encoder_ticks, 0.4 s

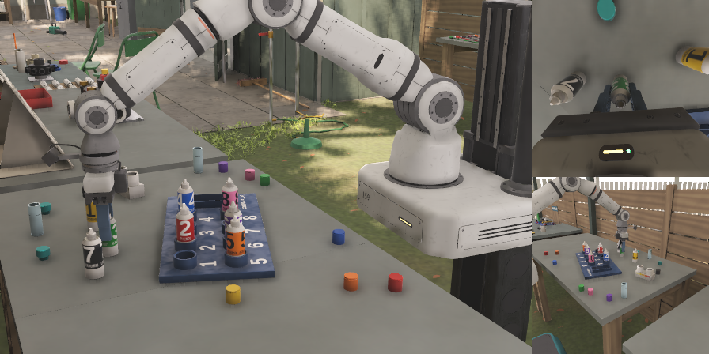R joints 3 53 73 0 55 12, 721 -38 890, -1 0 -100, -27 -96 0, 31. Torso joints 515. Base. Camera 857 1158 1383, -34 -89 -32, -93 36 -1
2085,2647,2879,2047,2673,2187,31,515,0,0,2048

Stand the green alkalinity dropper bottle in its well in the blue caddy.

2089,2555,2984,2047,2659,2183,27,515,0,0,2048
